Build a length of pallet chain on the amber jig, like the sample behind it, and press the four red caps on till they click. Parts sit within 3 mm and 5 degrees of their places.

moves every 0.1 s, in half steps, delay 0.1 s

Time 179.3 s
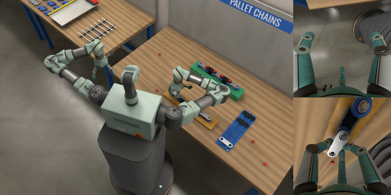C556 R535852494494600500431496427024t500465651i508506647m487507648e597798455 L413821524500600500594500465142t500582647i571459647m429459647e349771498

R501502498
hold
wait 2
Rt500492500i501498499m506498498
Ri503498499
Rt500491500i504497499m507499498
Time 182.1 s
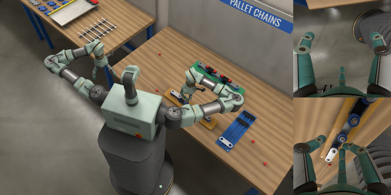C556 R556841479495600500431497427033t500446647i508505647m491505646e609789435 L413821524500600500594500465142t500582647i571459647m429459647e349771498

R594498407501498498500
R591500404
R586502400
R582504399499500498500
R578506396
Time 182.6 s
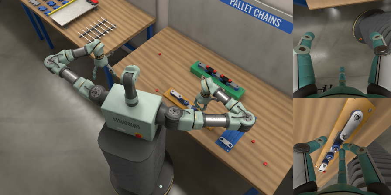C556 R574841461496600501432498427031t500449647i508505647m491505646e615783401 L413821524500600500594500465142t500582647i571459647m429459647e349771498

R575508393499500496500
R571510392
R568512389
R564514388499500498500
R561516384
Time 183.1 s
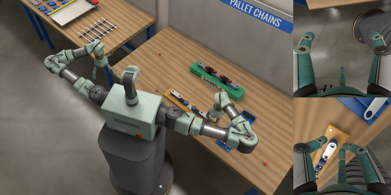C556 R591844438498600500432499427031t500449647i508505647m491505646e608775370 L413821524500600500594500465142t500582647i571459647m429459647e349771498

R555520385e436464398
R552524386501500498500
R544530394
R536534406499500498500
R524530434
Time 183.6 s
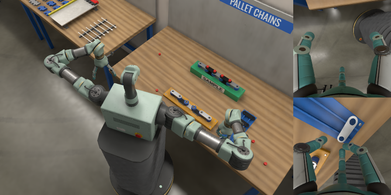C556 R605850411499600500432499427031t500449647i508505647m491505646e594767348 L413821524500600500594500465142t500582647i571459647m429459647e349770498

R514524460499500498500
R505514483
hold
R499500498
hold
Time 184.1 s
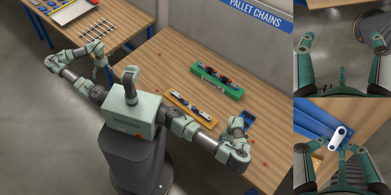C556 R607854404500600499432500427031t500449647i508505647m491505646e590765343 L413821524500600500594500465142t500582647i571459647m429459647e349770498

hold
hold
hold
R498498501
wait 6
R498506499
R498514499502502501500
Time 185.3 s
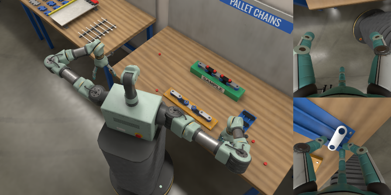C556 R607854405500600499432500427031t500449647i508505647m491505646e590765344 L413821524500600500594500465142t500582647i571459647m429459647e349770498

R499526498502504501500
R501532498
R499532498e508520507
R498526499500502500500e508516507
hold
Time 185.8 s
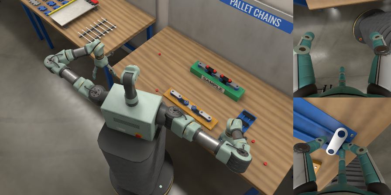C556 R607860405500600500431500428031t500449647i508505647m491505646e591767345 L413821524500600500594500465142t500582647i571459647m429459647e349770498

hold
R499500498
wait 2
Rt500509500m500500501
Rt500504502
Rt500503502m501499501
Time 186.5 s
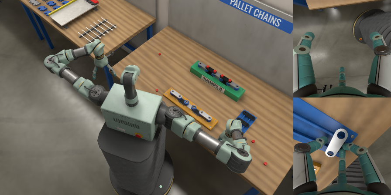C556 R607862405500600500430500429030t500451647i508505647m491505646e592769345 L413821524500600500594500465142t500582647i571459647m429459647e349771498

Rt500503502
Rt500503502m500499500
Rt500504502
Rt500504502m499500500
Rt500506501m499501500
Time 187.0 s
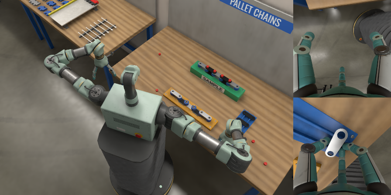C556 R607862405500600500430500429025t500457650i508505647m492504647e592769345 L413821524500600500594500465142t500582647i571459647m429459647e349771498

Rt500507500
Rt500508500
Rt500509499m499501499
Rt500509499m498500500
Ri501498500m497499500
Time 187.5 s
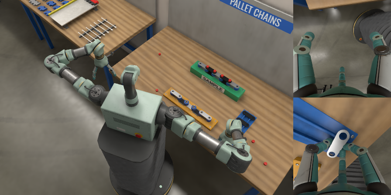C556 R607862405500600500430500429022t500463651i508506647m492506647e592769345 L413821524500600500594500465142t500582647i571459647m429459647e349771498

R498494499i502496499m497497500
R498484499i502495499m497495500
R498470501i502494499
R496454515
R491446537
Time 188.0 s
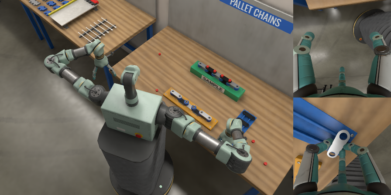C556 R607860405499600500430500428023t500465651i509506647m490506647e591768345 L414821524500600500594500465142t500582647i571459647m429459647e349771498

R481446573
R471452600
R459460617
R452466621
R444470619
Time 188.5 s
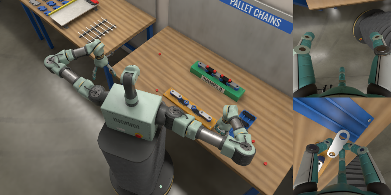C556 R602849423500600500430500429023t500464651i509506647m490506647e599769354 L413821524500600500594500465142t500582647i571459647m429459647e349770498

R437472615
R428476610
R420480608
R411484603
R407486598e528532652
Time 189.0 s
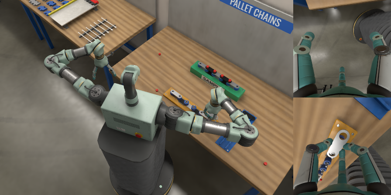C556 R587844448500600500430500429023t500464651i509506647m490506647e611778380 L413821524500600500594500465142t500582647i571459647m429459647e349771498

R399490589500498500500e517528657
R397494582
R398500572
R407506560502500501500
R430510540
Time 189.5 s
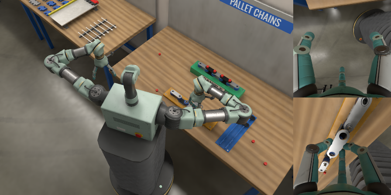C556 R565843467500600499431500428023t500464651i509506647m490506647e614785414 L413821524500600500594500465142t500582647i571459647m429459647e349771498

R456514523
R479510508
hold
hold
hold
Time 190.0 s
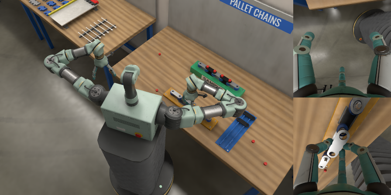C556 R557846472500600500431500428023t500464651i509506647m490506647e611789427 L413821524500600500594500465142t500582647i571459647m429459647e349771498

hold
hold
hold
R501498496
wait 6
R502506499
R504516501
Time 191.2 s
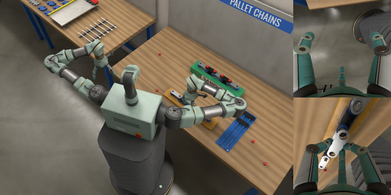C556 R557846471500600500431500428023t500464651i509506647m490506647e611789427 L413821524500600500594500465142t500582647i571459647m429459647e349771498

R504524501
R502524501
R501518498502500499500
R501512498
R501506498
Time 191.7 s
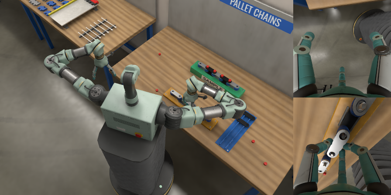C556 R558850472500600500431500428023t500464651i509506647m490506647e611791426 L413821524500600500594500465142t500582647i571459647m429459647e349771498

R501506498
R501506498
R499506498
R501504498
R501504498
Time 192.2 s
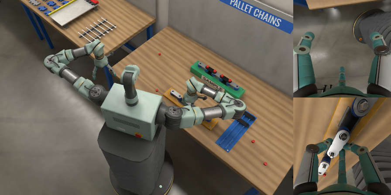C556 R558852472500600501431501428023t500464651i509506647m490506647e611792426 L413821524500600500594500465142t500582647i571459647m429459647e349771498

hold
hold
hold
Rt500492500i499499500m503498499
Ri498498500m504498499
Rt500491500i498497500
